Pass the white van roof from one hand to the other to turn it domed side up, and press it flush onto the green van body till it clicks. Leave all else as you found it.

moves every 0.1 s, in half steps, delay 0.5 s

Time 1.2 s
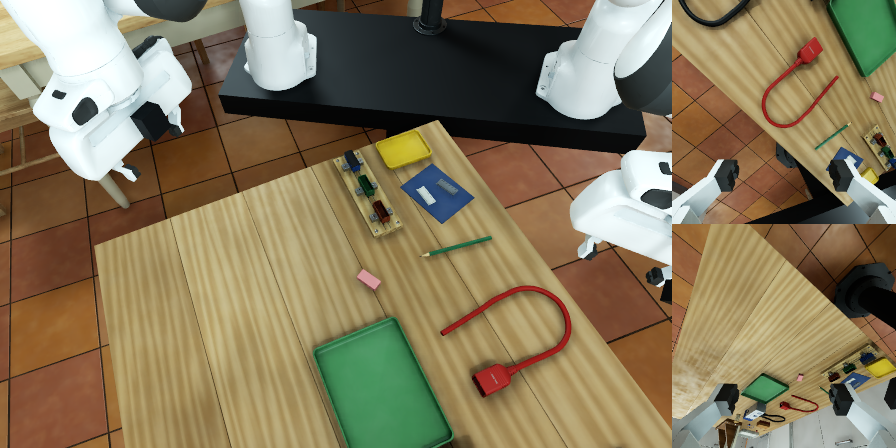C558 R429622358511599490549503587080e453529471 L586636315472595484408477531080e639534419

hold
R509504504498494499500 L487506517502498499500
R524510512496484499500 L466512543504496499500
R537514518492472500500 L446518566507492498500
R543518519488462499500 L439524577510488494500
R542518521486458498500 L435526582510486492500
R538516520485458500460 L433526584511484490460
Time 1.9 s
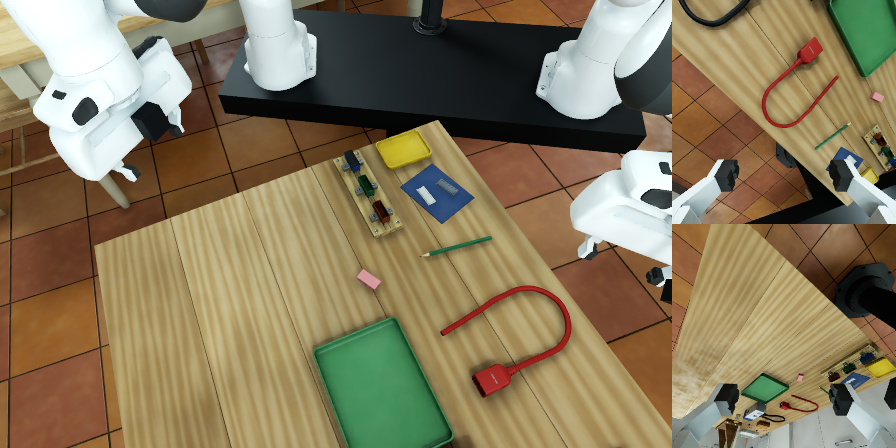C558 R430623358511599490548503588080e453529470 L586636315472595485407477530080e639534419

R537514518485458500460 L433528584511482488460
R535514515487458501460 L436532580512480487468
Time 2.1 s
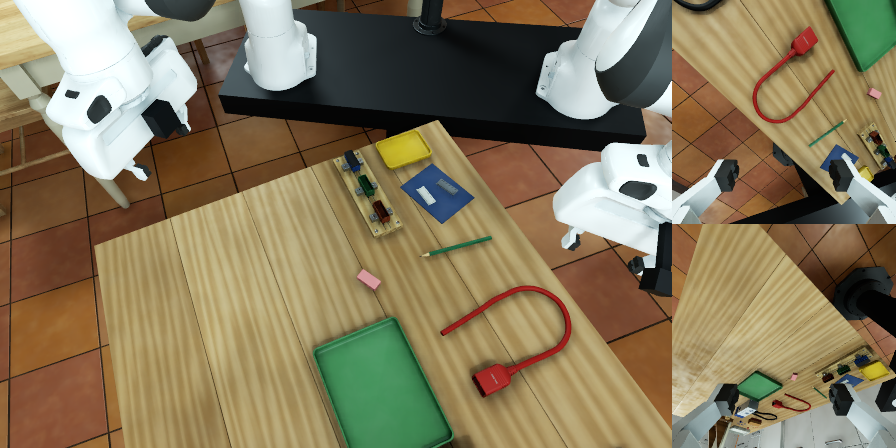C558 R432623359512599490543504590080e454528472 L582637320472595486407477529080e637533421

R533514515485458502460 L438534581508478484500
R533514515485458502477 L438536579506474483500
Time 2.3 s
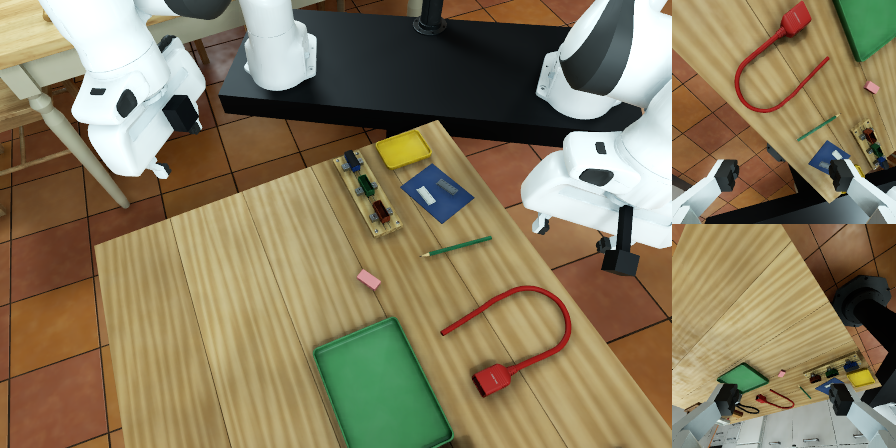C558 R438626362515598486525510596080e455528474 L574641330475596489405478522080e632532424

R533514517485460502500 L438540579501472482500
R533512515483460502500 L442544574495470478500e475514469
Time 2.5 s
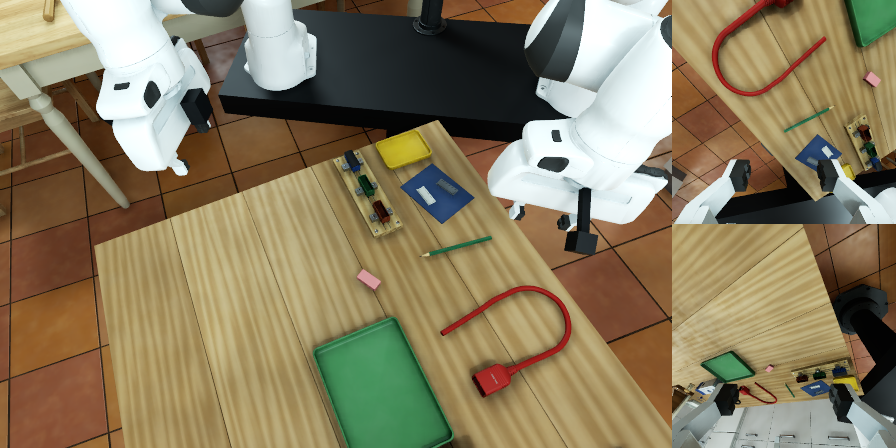C558 R441627364516597484513514598080e457528477 L568643338479597490403481516059e626531428

R533514517484462504500 L443546568489468480500e462516472
R531514514484464504500 L447548561480468482500e452518477
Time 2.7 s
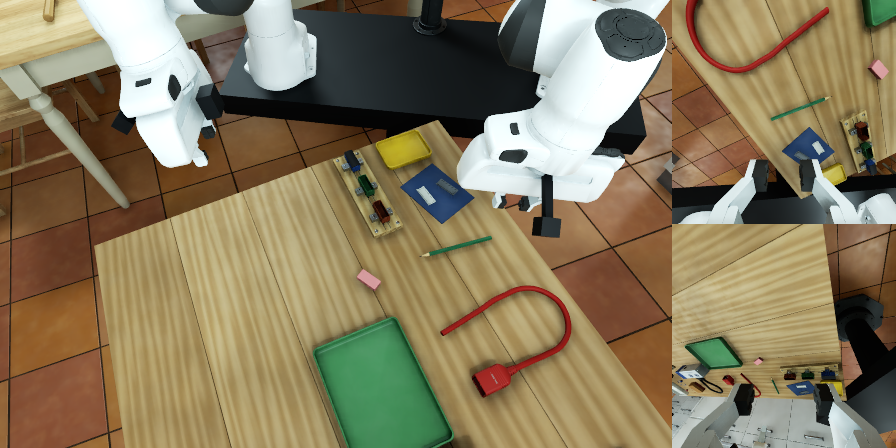C558 R446629366519596481492521597042e457528479 L559647349487599494401487505027e624531429

R533512515484466504500 L454552556474468487500e443520481
R537514518484466504500 L459560545467470493500e436524485
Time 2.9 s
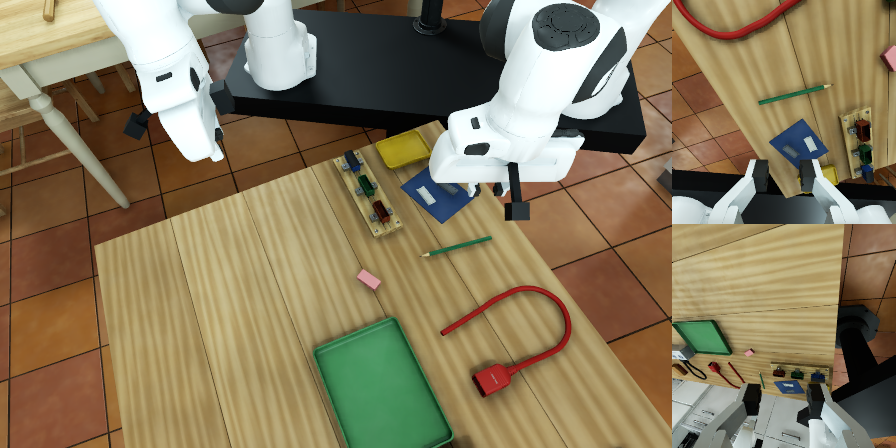C558 R450631368522595478476527593040e458528481 L552651358494600494400494494027e623531427

R540518521484464504500 L468566535465474499500e430528490
R537516518486472505500 L480554520477486502500e449524489
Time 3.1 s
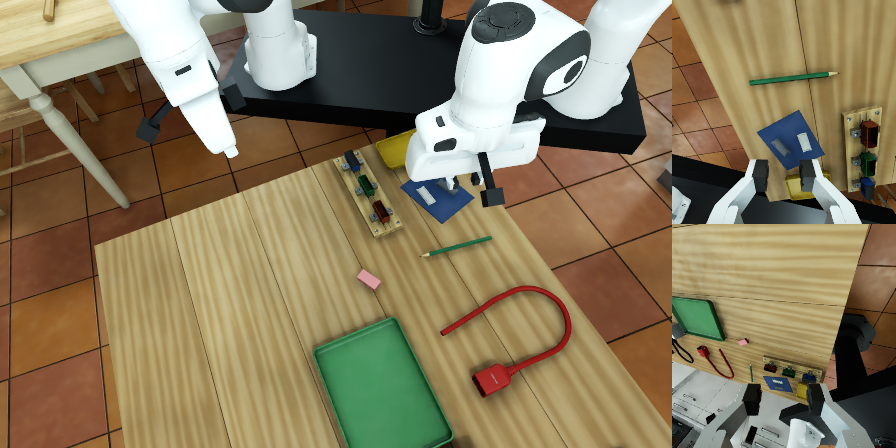C558 R454632370525594475461533586040e458528483 L546657366504600491402503481027e620533423

R529512514491482504500 L492536506e474518487
R519506507495490503500 L501518498498500501500
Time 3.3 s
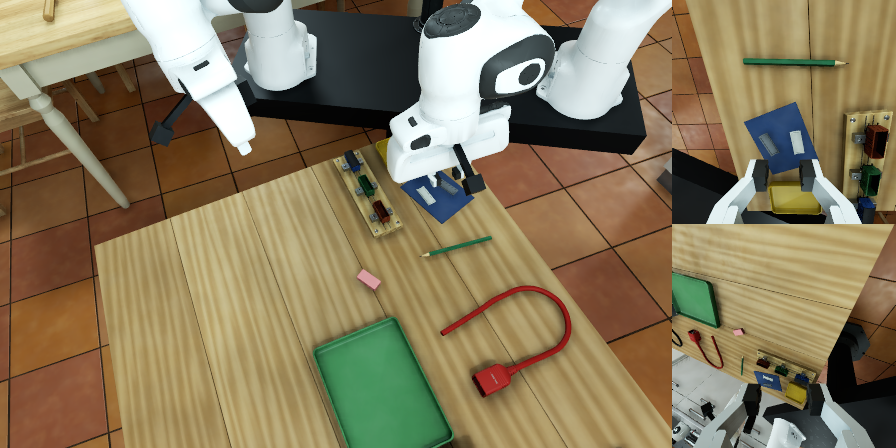C558 R457634371527593473449537578040e458528484 L540662372513598484405507468027e615535420

hold
hold
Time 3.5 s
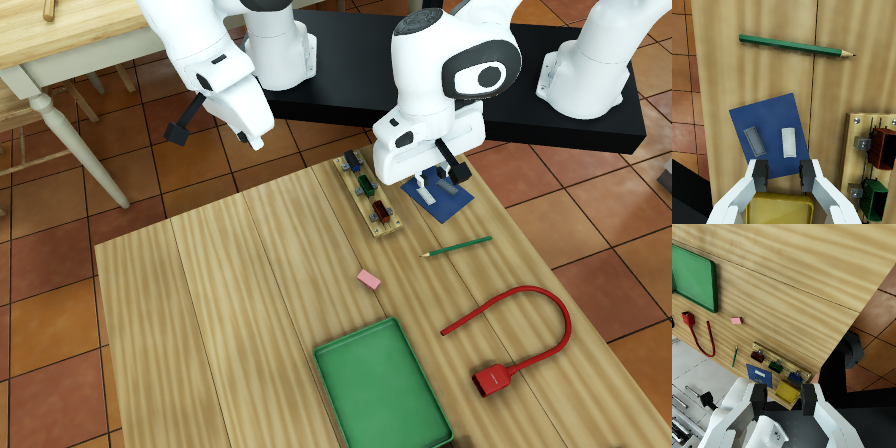C558 R462635373529591471438541567030e457528485 L536670377517595473410504456027e608538418

R500500500 L499500502
L501500498
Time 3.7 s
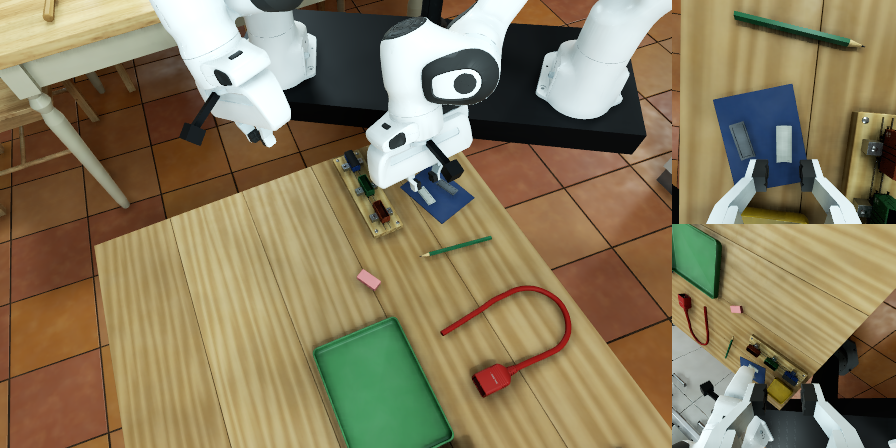C558 R465637375530590469431543559030e457528486 L535675378518593467412500452027e602541417

L512504478
L523508459500498500500
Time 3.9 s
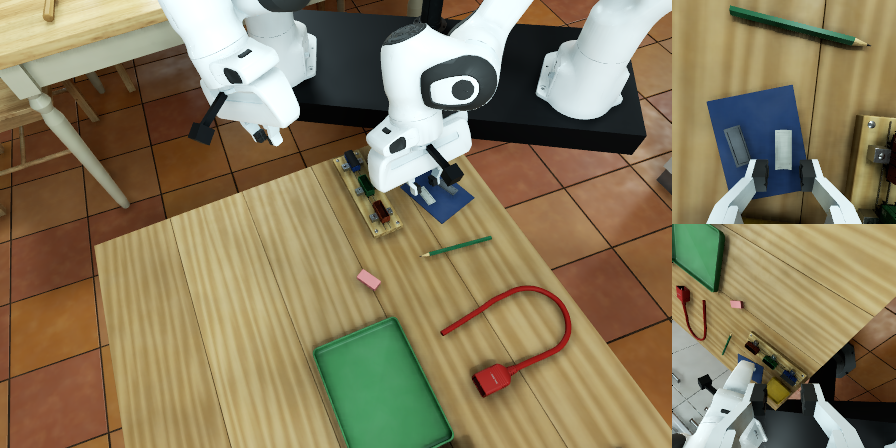C558 R467638376530590468429543556030e457528486 L535677378518593467412500452027e600542416

L521516466
L510522486
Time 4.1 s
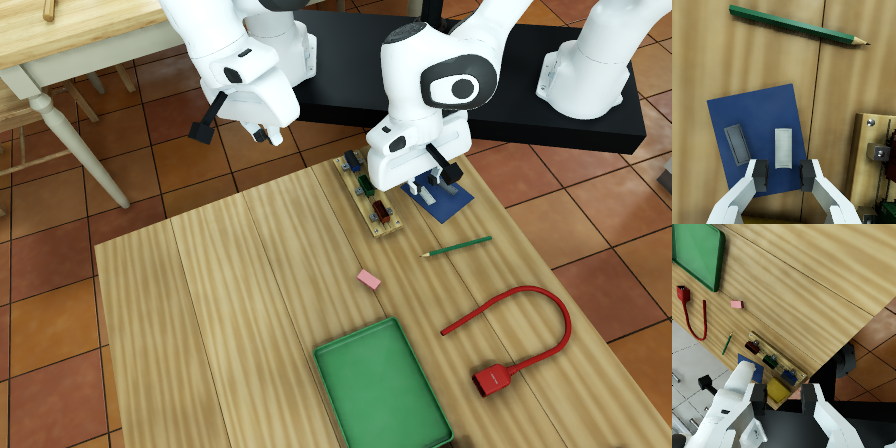C558 R467638376530590469430543556030e457528486 L535676378518593467412500452027e600542416

L502518499
L500510500
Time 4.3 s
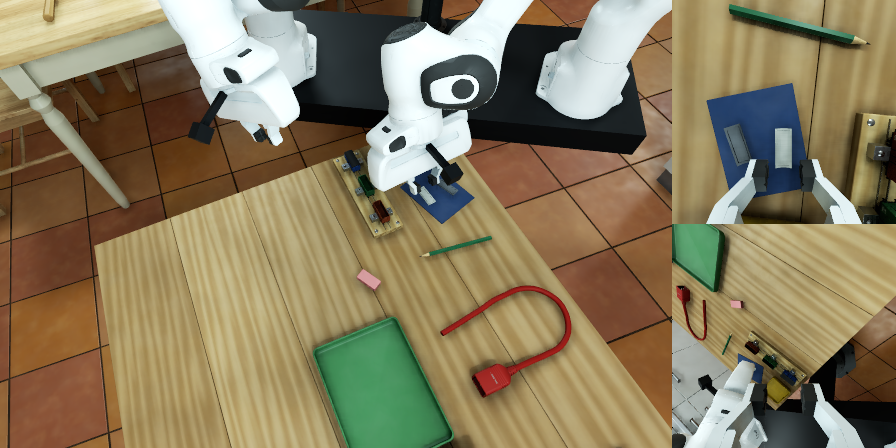C558 R467638376530590469430543556030e457528486 L535676378518593467412500453027e600542416

hold
hold
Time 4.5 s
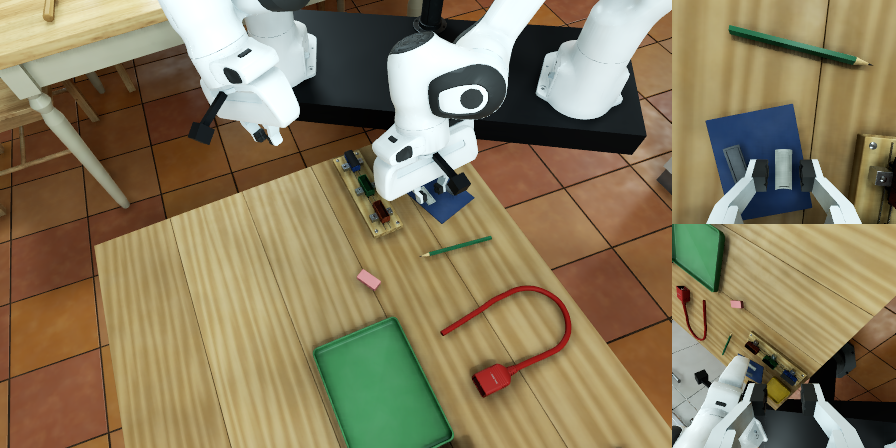C558 R467638376530590469430543556030e457528487 L537677373518593467412500452027e601543414

L500500500
L500498500500500500473
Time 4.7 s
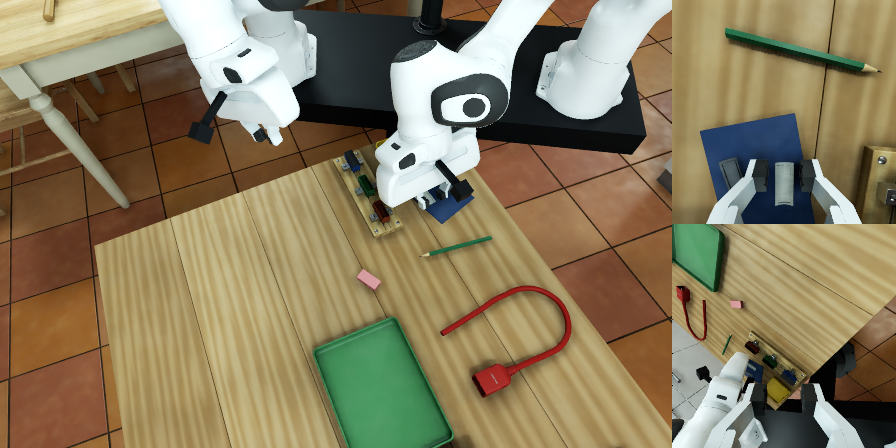C558 R467638376530590469430543556030e457528487 L538680372518593467412500452027e600544412

hold
hold
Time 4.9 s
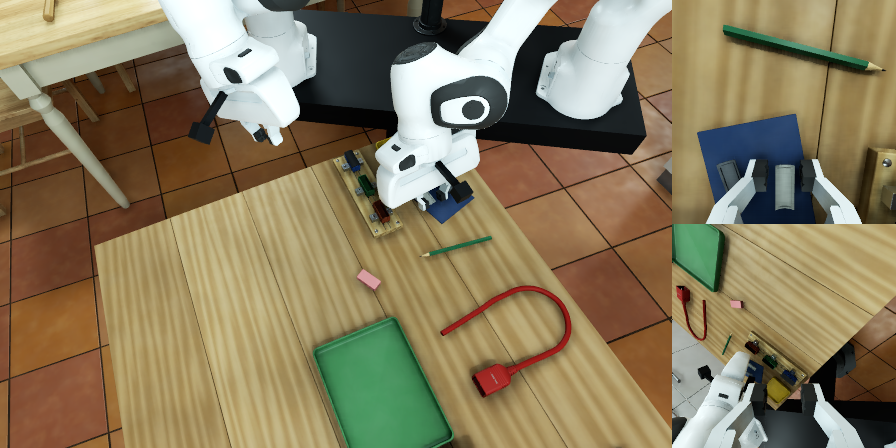C558 R467638376530590469430543556030e457528486 L538681372518593467412500452027e600545412

hold
hold
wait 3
